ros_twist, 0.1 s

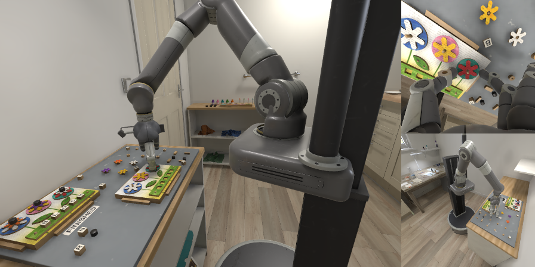R 499 147 63, 0 0 -100, 76 -65 0, 49, tips 0 -37 176, 30 125 157, 0 35 178, -30 123 159. Base. Camera -38 593 401, 52 -79 -32, -84 -54 -5

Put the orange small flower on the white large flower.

twist: {linear: {x: 0.001, y: 0.001, z: 0.058}, angular: {x: 0.00, y: 0.00, z: 0.00}}
gripper: {position: 0.049}
thumb: {thumb_x: 0.000, thumb_y: 0.000, thumb_z: 0.000}
index: {index_x: 0.000, index_y: 0.000, index_z: 0.000}
middle: {middle_x: 0.000, middle_y: 0.000, middle_z: 0.000}
ring: {ring_x: 0.000, ring_y: 0.000, ring_z: 0.000}
cmd_vel: {linear: {x: 0.000, y: 0.000}, angular: {z: 0.00}}
